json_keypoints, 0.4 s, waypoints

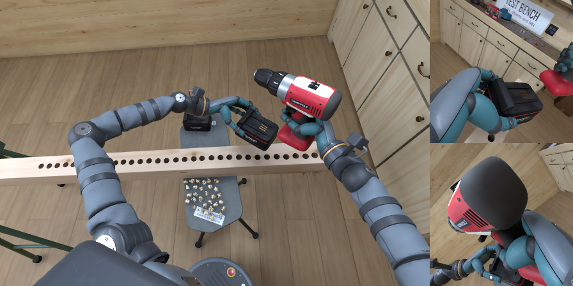R 537 165 1199, -29 94 -18, 96 29 0, 0, tips 14 41 119, 17 55 122, 5 46 121, -11 51 120, -27 64 109. L 512 264 1083, 11 -85 -52, -99 -14 3, 70, tips 17 -8 125, 21 -93 126, 4 -93 125, -13 -92 121, -29 -90 109. Camera 198 -4 1706, 27 41 -87, 72 -69 -10
{"right": {"points": [570.8, 51.9, 1220.9, 527.0, 161.9, 1198.7, 546.1, 167.7, 1198.7], "thumb": [13.9, 40.8, 119.0], "index": [16.8, 55.4, 121.6], "middle": [4.6, 46.1, 120.9], "ring": [-11.5, 50.8, 120.3], "little": [-27.3, 64.0, 108.5]}, "left": {"points": [498.5, 366.2, 1145.3, 467.3, 257.8, 1084.6, 555.8, 270.7, 1082.2], "thumb": [17.4, -8.3, 124.9], "index": [20.5, -93.1, 126.0], "middle": [3.6, -92.5, 125.1], "ring": [-13.1, -92.0, 121.3], "little": [-28.6, -89.9, 109.1]}}

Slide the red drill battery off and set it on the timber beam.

{"right": {"points": [569.8, 51.7, 1225.3, 526.1, 161.4, 1201.7, 545.3, 167.2, 1201.8], "thumb": [19.9, 69.5, 102.8], "index": [19.8, 39.2, 115.5], "middle": [4.8, 42.6, 118.8], "ring": [-11.3, 48.9, 119.5], "little": [-27.2, 63.2, 108.4]}, "left": {"points": [495.7, 369.0, 1147.0, 472.0, 261.3, 1086.7, 545.8, 271.9, 1084.8], "thumb": [20.2, -58.3, 110.0], "index": [20.7, -68.2, 125.3], "middle": [4.4, -76.7, 123.9], "ring": [-12.4, -85.4, 122.3], "little": [-27.4, -88.3, 109.6]}}
